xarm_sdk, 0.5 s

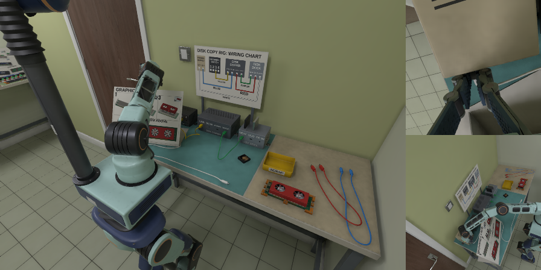R 558 432 909, 0 0 -100, 1 -100 0, 10. Base. Camera -301 -499 1527, 70 45 -56, 52 -85 -2
arm.set_servo_cartesian([558.0, 431.9, 909.3, 179.8, -0.2, 0.6])
arm.set_gripper_position(62)
base.move(0.0, 0.0, 0.0)

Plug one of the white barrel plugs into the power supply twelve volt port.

arm.set_servo_cartesian([570.5, 432.2, 909.4, 179.9, -0.9, 0.7])
arm.set_gripper_position(1)
base.move(0.2, 0.0, 0.0)
